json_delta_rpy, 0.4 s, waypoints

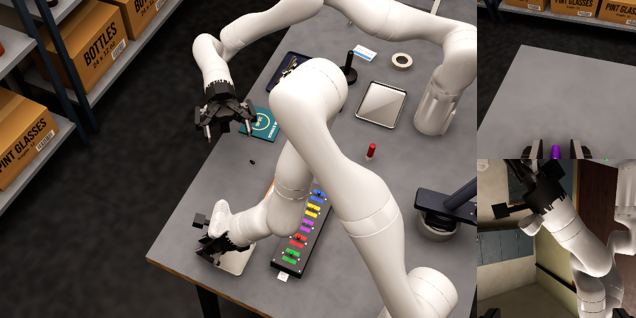R 529 61 231, -50 86 8, -87 -50 0, 85. L 524 259 28, 61 8 -79, 14 -99 0, 24. Camera 244 703 1143, 22 -53 -82, -94 -35 -2

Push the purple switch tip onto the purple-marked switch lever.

{"right": {"position": {"x": 0.1, "y": -0.1, "z": 0.1}}, "left": {"position": {"x": 0.1, "y": 0.3, "z": -2.5}, "grip": 0.00}}
